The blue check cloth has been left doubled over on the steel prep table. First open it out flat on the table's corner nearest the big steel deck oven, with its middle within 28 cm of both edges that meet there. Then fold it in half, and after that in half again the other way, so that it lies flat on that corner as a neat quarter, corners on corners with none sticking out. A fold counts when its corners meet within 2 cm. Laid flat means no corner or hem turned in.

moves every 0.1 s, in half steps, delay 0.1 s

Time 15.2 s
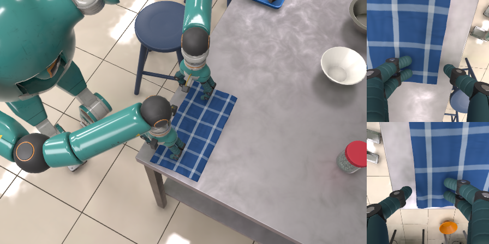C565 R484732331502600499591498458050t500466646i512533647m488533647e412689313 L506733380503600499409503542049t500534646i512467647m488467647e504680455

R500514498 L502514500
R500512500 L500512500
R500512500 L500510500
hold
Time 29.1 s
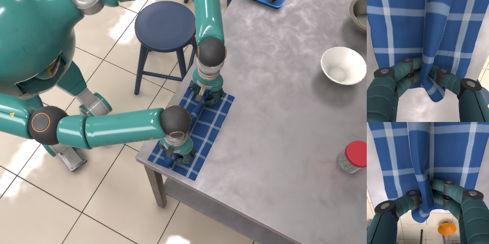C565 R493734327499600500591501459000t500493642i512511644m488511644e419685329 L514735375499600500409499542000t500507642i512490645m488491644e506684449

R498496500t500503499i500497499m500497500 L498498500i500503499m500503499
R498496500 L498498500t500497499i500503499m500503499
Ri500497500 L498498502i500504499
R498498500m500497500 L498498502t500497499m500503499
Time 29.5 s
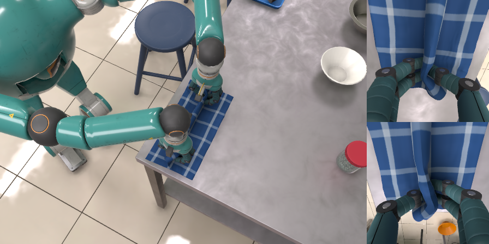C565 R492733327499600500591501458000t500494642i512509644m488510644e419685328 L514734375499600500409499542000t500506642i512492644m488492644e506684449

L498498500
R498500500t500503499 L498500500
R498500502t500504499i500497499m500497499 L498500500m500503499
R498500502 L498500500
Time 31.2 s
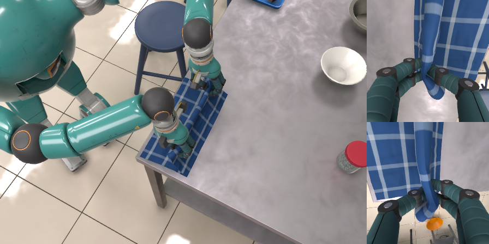C565 R495719326519598491589479459000t500495643i512509645m488509646e413681316 L516721374519598491411520541000t500506643i512492645m488493644e505678452

hold
hold
R506488499497500495500 L507488496497500495500e498490500
R511474496496502489500 L515474493496502489500e498486500
R516456491492504483500 L522454487492502483500
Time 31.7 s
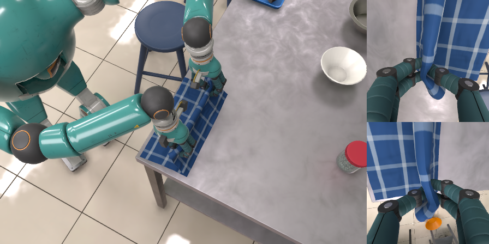C565 R496717325521597490588476460000t500495643i512509645m488509646e413680316 L518719373521597490412524541000t500506643i512493645m488493644e505678452

R524442487489504478500 L529440484489504478500
R528430486487504474500 L535432483487504474500
R530426486486504472500 L539426480486504472500
R536428485486504470500 L542426477486506470500t500496499
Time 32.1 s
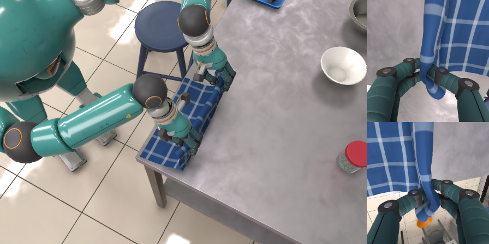C565 R501704323537591481581458460000t500495643i512509645m488509645e412675315 L525705369537591481418541540000t500506643i512493645m488493644e504675452

R539432480486504470500 L544430477486506470500
R545436479486504470500 L550436476484502471500i500503499m500504499
R550442474486502470500 L555442470484500471500i500504499
R557446470484500471500 L559448468486500470500
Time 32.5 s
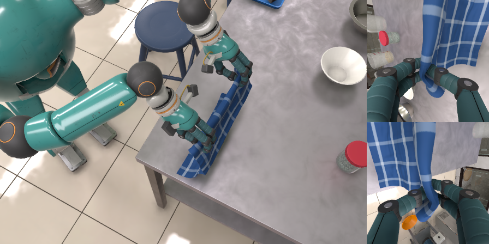C565 R512687317557576469567435464000t500495643i512509645m488509645e411669316 L537689362557576469433565536000t500505643i512492645m488493645e504672450

R563452467484500471500 L561450467486500470500t500496498
R560458472487500474500 L557456470486500472500
R548464476487500478500 L548466476487500478500
R533476483491500484500 L533476483491500484500
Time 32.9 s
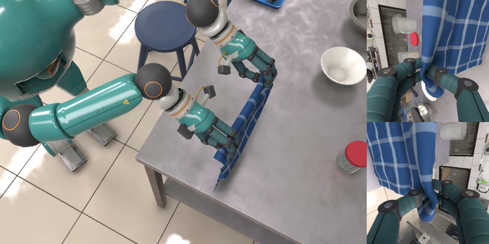C565 R524678311569562463555422470000t500495643i512509645m488509645e413668321 L549679356569562463446579529000t500505643i512493645m488493645e505673447

R520486490496500489500 L518486490494500491500
L507494494497502495500
R502498500
hold
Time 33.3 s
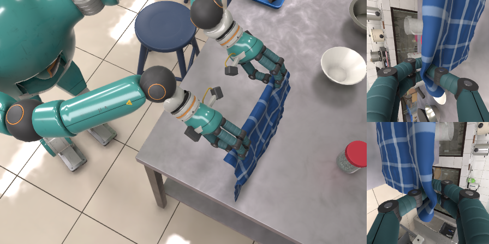C565 R528675309573556461549417473000t500495643i512509645m488509645e415667324 L552677354573556460451583527000t500505643i512493645m488493645e505673446

R500500500 L500500500
hold
hold
hold
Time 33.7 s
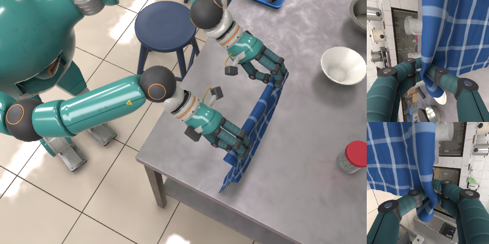C565 R528675309573556461549417473000t500495643i512509645m488509645e415667324 L553677354573556460451583527000t500505643i512493645m488493645e505673446

hold
hold
hold
hold
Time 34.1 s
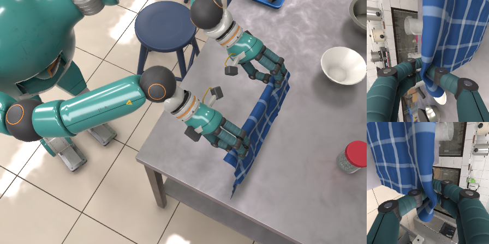C565 R528675309573556461549417473000t500495643i512509645m488509645e415667324 L552677354573556460451583527000t500505643i512493645m488493645e505673446

hold
hold
hold
hold
